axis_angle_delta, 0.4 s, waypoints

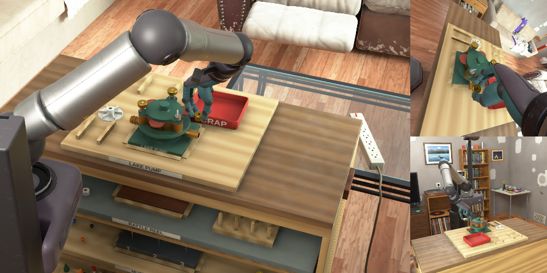R 463 -326 133, -7 -7 -100, 63 77 -9, 19, tips 15 30 124, 24 63 125, 6 65 125, -10 43 56, -22 42 51. Camera -941 -430 1107, 80 5 -60, 9 -100 3

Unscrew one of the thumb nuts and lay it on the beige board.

position: -0.3 -2.3 -6.0; rotation: -0.01 0.00 -1.00 54.2; gripper: 0.4; thumb: 0.1 1.6 -0.5; index: -0.1 -0.7 -0.2; middle: 0.0 -0.8 -0.3; ring: 0.0 0.0 0.1; little: 0.0 0.0 0.0
